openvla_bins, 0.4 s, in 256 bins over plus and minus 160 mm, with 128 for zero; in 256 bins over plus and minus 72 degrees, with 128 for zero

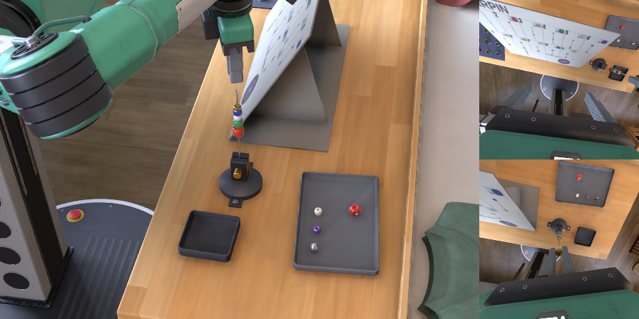R -7 -142 1278, 4 72 70, 18 68 -71, 13. L -6 -390 1381, 3 72 70, -16 69 -70, 110. Camera 1901, -3 -72 -70

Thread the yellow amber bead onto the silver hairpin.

130 138 139 128 128 128 22 128 128 128 128 128 128 255
